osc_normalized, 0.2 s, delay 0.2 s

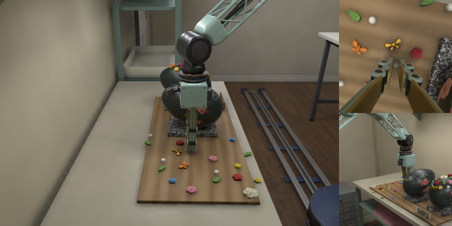R 927 356 899, 0 0 -100, 5 -100 0, 14. Base. Camera 965 1257 1446, 4 -90 -43, -100 -4 -1

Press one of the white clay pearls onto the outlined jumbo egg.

[-0.024, -0.015, 0.220, -0.111, -0.060, 0.065, 0.90, 0.000, 0.000, 0.000]
